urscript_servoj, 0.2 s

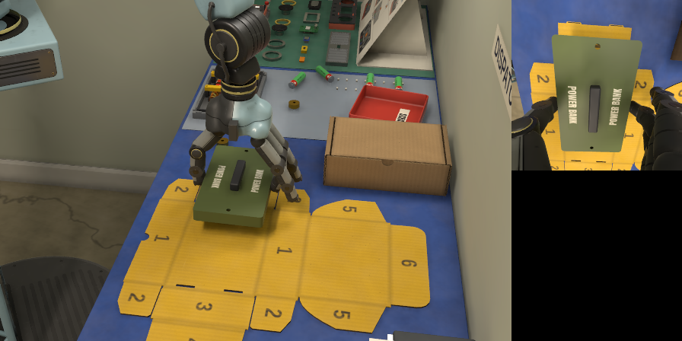R joints 44 36 -4 124 8 21 -22, 417 -392 882, 0 1 -100, 84 -54 0, 116, tips 0 -75 176, 30 99 175, 0 64 178, -30 98 175. Torso joints 552. Base. Camera 14 -1348 1610, 34 75 -57, 91 -41 0
servoj([0.7700, 0.6198, -0.0763, 2.1557, 0.1375, 0.3738, -0.3881])
rq_move(61)
set_thumb([0.000, -0.075, 0.176])
set_index([0.030, 0.099, 0.175])
set_middle([0.000, 0.064, 0.178])
set_ring([-0.030, 0.098, 0.175])
set_torso([0.552])
set_base([0.000, 0.000, 0.0000])

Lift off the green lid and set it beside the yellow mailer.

servoj([0.7756, 0.6703, -0.0680, 2.1530, 0.1422, 0.3205, -0.3906])
rq_move(86)
set_thumb([0.000, -0.059, 0.178])
set_middle([0.000, 0.041, 0.178])
set_base([0.000, 0.000, -0.0002])
